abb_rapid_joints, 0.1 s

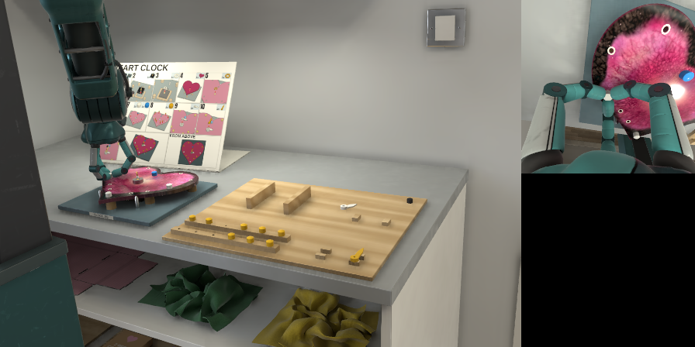R joints -45 29 64 24 -60 141, 417 395 901, 0 0 -100, -20 -98 0, 9, tips 0 -13 136, 11 6 136, -11 6 136. Torso joints 800. Base. Camera -411 -641 1314, 77 55 -32, 56 -82 -7
MoveAbsJ [-45.1,28.9,64.2,24.3,-60.3,140.5], vmax, fine, tool0;
g_MoveTo 9.4;
Set_thumb [0.0,-13.2,135.9];
Set_index [11.1,6.4,135.7];
Set_middle [-11.2,6.5,135.8];
Set_torso [800.2];
Set_base [0.0,0.0,0.0];

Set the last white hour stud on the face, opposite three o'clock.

MoveAbsJ [-45.1,28.8,64.3,24.3,-60.3,140.5], vmax, fine, tool0;
g_MoveTo 0.0;
Set_thumb [0.0,-12.1,134.7];
Set_index [10.1,3.4,134.7];
Set_middle [-9.1,3.9,134.0];
Set_base [0.1,0.0,0.0];
